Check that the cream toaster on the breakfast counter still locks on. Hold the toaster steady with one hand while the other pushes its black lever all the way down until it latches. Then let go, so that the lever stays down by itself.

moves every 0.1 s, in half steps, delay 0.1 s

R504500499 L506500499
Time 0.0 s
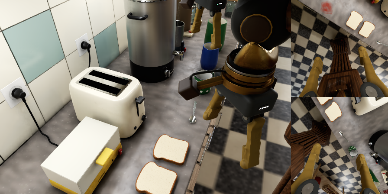C540 R537579403502600500466501594100e593494359 L530584314500600499467501594100e597509277

hold
hold
hold
hold
R503498503 L504498501
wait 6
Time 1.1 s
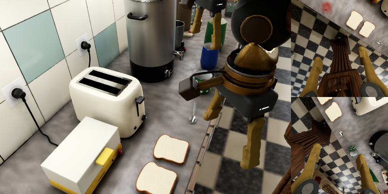C540 R537579403502600500466501594100e593494359 L530584314500600499467501594100e597509277

hold
hold
hold
hold
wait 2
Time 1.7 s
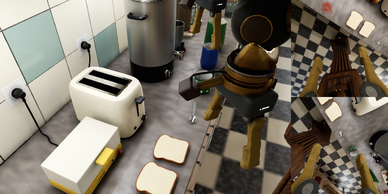C540 R537579403502600500466501594100e593494359 L530584314500600499467501594100e597509277

hold
hold
hold
hold
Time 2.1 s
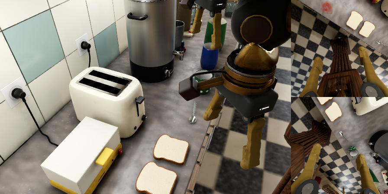C540 R537579403502600500466501594100e593494359 L530584314500600499467501594100e597509277

hold
hold
hold
hold
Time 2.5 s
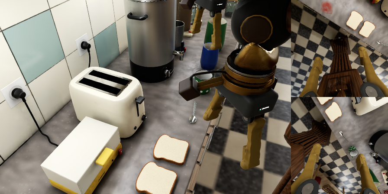C540 R537579403502600500466501594100e593494359 L530584314500600499467501594100e597509277

hold
hold
hold
hold
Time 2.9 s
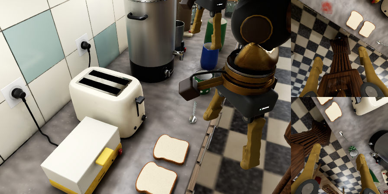C540 R537579403502600500466501594100e593494359 L530584314500600499467501594100e597509277

hold
hold
hold
hold
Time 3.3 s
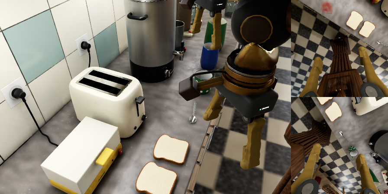C540 R537579403502600500466501594100e593494359 L530584314500600499467501594100e597509277

hold
hold
hold
hold
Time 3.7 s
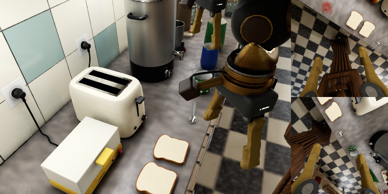C540 R537579403502600500466501594100e593494359 L530584314500600499467501594100e597509277

hold
hold
hold
hold
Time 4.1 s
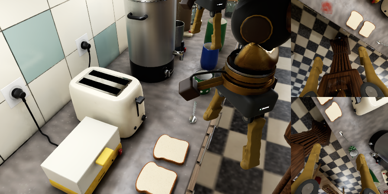C540 R537579403502600500466501594100e593494359 L530584314500600499467501594100e597509277

hold
hold
hold
hold
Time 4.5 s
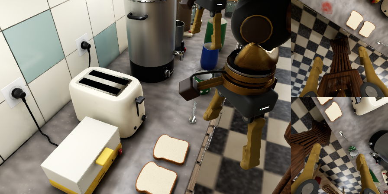C540 R537579403502600500466501594100e593494359 L530584314500600499467501594100e597509277

hold
hold
hold
hold
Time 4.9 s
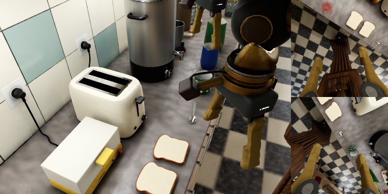C540 R537579403502600500466501594100e593494359 L530584314500600499467501594100e597509277

hold
hold
hold
hold
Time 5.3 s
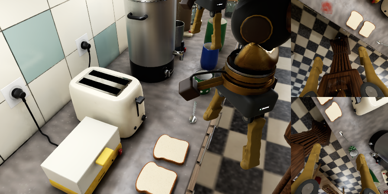C540 R537579403502600500466501594100e593494359 L530584314500600499467501594100e597509277

hold
hold
hold
hold
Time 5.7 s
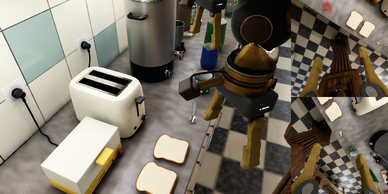C540 R537579403502600500466501594100e593494359 L530584314500600499467501594100e597509277

hold
hold
hold
hold
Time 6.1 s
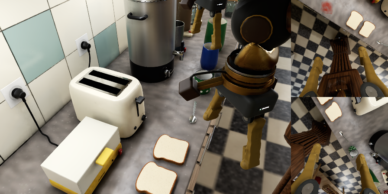C540 R537579403502600500466501594100e593494359 L530584314500600499467501594100e597509277

hold
hold
hold
hold
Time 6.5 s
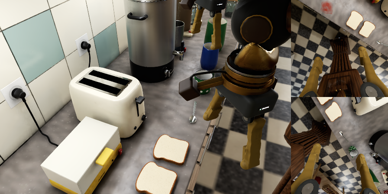C540 R537579403502600500466501594100e593494359 L530584314500600499467501594100e597509277

hold
hold
hold
hold
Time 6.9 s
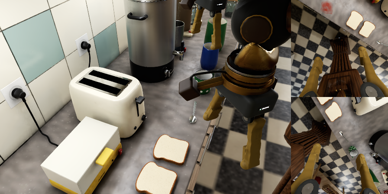C540 R537579403502600500466501594100e593494359 L530584314500600499467501594100e597509277

hold
hold
hold
hold
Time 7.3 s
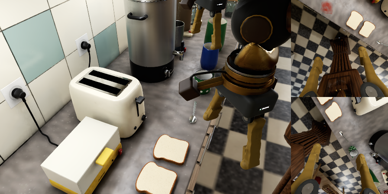C540 R537579403502600500466501594100e593494359 L530584314500600499467501594100e597509277

hold
hold
hold
hold
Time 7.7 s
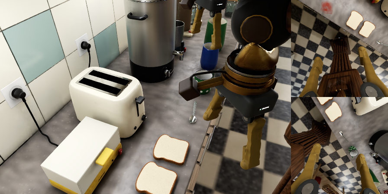C540 R537579403502600500466501594100e593494359 L530584314500600499467501594100e597509277

hold
hold
hold
hold
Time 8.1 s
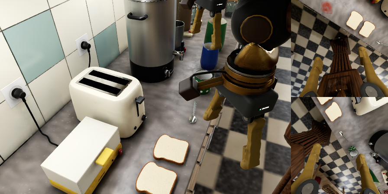C540 R537579403502600500466501594100e593494359 L530584314500600499467501594100e597509277

hold
hold
hold
hold
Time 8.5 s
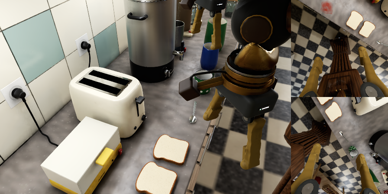C540 R537579403502600500466501594100e593494359 L530584314500600499467501594100e597509277

hold
hold
hold
hold
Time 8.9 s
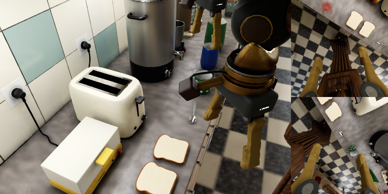C540 R537579403502600500466501594100e593494359 L530584314500600499467501594100e597509277

hold
hold
hold
hold
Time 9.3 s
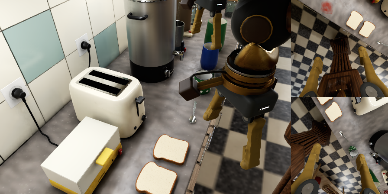C540 R537579403502600500466501594100e593494359 L530584314500600499467501594100e597509277

hold
hold
hold
hold
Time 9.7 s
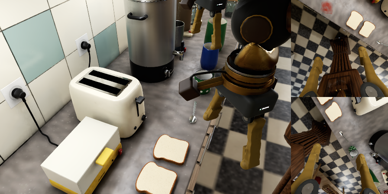C540 R537579403502600500466501594100e593494359 L530584314500600499467501594100e597509277

hold
hold
hold
hold
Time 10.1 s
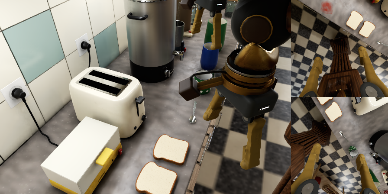C540 R537579403502600500466501594100e593494359 L530584314500600499467501594100e597509277

hold
hold
hold
hold
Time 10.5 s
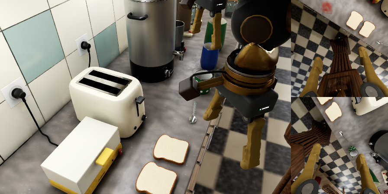C540 R537579403502600500466501594100e593494359 L530584314500600499467501594100e597509277

hold
hold
hold
hold
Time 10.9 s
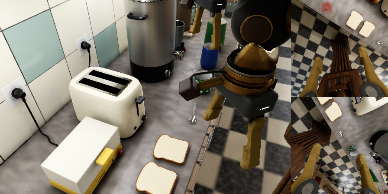C540 R537579403502600500466501594100e593494359 L530584314500600499467501594100e597509277

hold
hold
hold
hold
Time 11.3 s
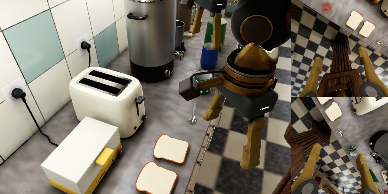C540 R537579403502600500466501594100e593494359 L530584314500600499467501594100e597509277

hold
hold
hold
hold
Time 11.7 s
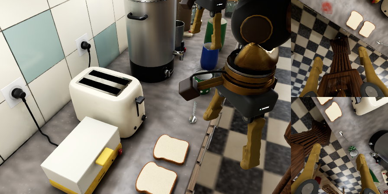C540 R537579403502600500466501594100e593494359 L530584314500600499467501594100e597509277

hold
hold
hold
hold
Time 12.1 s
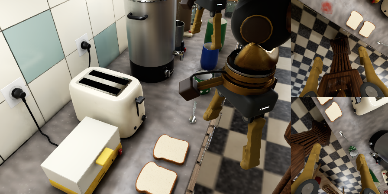C540 R537579403502600500466501594100e593494359 L530584314500600499467501594100e597509277

hold
hold
hold
hold
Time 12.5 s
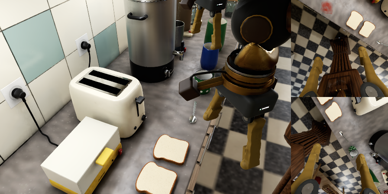C540 R537579403502600500466501594100e593494359 L530584314500600499467501594100e597509277

hold
hold
hold
hold
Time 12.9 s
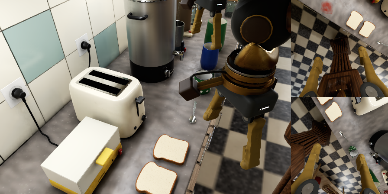C540 R537579403502600500466501594100e593494359 L530584314500600499467501594100e597509277

hold
hold
hold
hold
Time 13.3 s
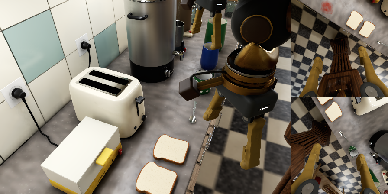C540 R537579403502600500466501594100e593494359 L530584314500600499467501594100e597509277

hold
hold
hold
hold
hold
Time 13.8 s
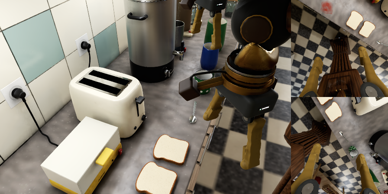C540 R537579403502600500466501594100e593494359 L530584314500600499467501594100e597509277

hold
hold
hold
hold
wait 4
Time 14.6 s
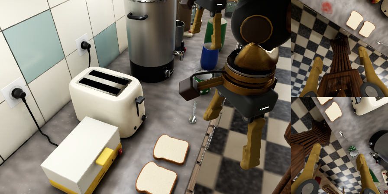C540 R537579403502600500466501594100e593494359 L530584314500600499467501594100e597509277

hold
hold
hold
hold
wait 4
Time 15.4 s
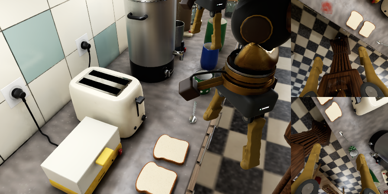C540 R537579403502600500466501594100e593494359 L530584314500600499467501594100e597509277

hold
hold
hold
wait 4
R490494498499504504466 L505494505507498504460
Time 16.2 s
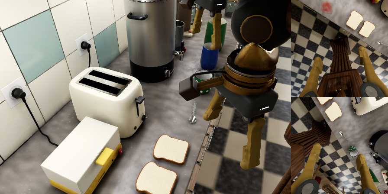C540 R537579403502600500466501594100e593494359 L530584314500600500467501594100e597509277

R477492495501510506500 L508490510517498508460
R463488492502518511500 L509484514528496514460
R457486489501524513500 L509480516535496518500
R455484488501526515500 L508478518541494519500
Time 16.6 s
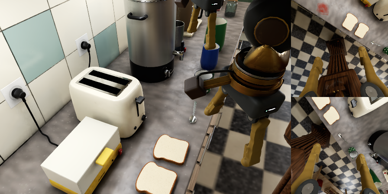C540 R531577401497600500475499597092e592495357 L530582316493599513465486593100e600506271

R457484491501528516500 L508478518543494520500
R457486491502528517500 L508480518543494520500
R459486491502528517500 L507480516540496521460
R461486490501526516500 L507480516540494521460
